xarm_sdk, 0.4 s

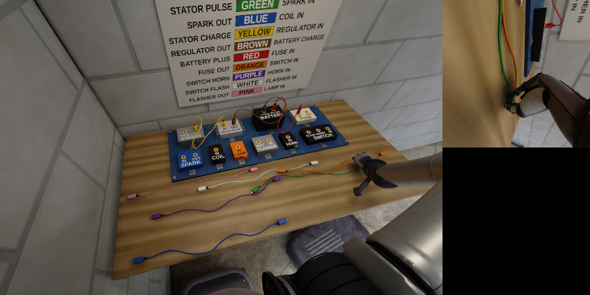R 356 -641 11, -1 -64 -77, 100 -1 0, 4, tips 13 26 104, 13 49 105, 6 36 61, -8 34 55. Base. Head -14 52. Camera 123 -22 613, 60 -15 -78, -25 -97 0
arm.set_servo_cartesian([356.3, -641.4, 11.5, 179.8, 39.7, 89.0])
arm.set_gripper_position(39)
arm.move_thumb(12.7, 26.4, 104.3)
arm.move_index(13.3, 49.0, 105.2)
arm.move_middle(5.7, 36.4, 61.3)
arm.move_ring(-8.4, 33.8, 54.8)
base.move(0.0, 0.0, 0.0)
head.move(-14.2, 51.5)

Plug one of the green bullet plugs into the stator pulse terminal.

arm.set_servo_cartesian([356.5, -641.6, 28.7, 179.8, 39.7, 89.0])
arm.set_gripper_position(0)
arm.move_thumb(13.7, 31.4, 103.3)
arm.move_index(14.3, 45.0, 104.2)
arm.move_middle(5.7, 36.4, 57.0)
arm.move_ring(-8.4, 33.8, 51.8)
base.move(-0.2, 0.0, 0.0)
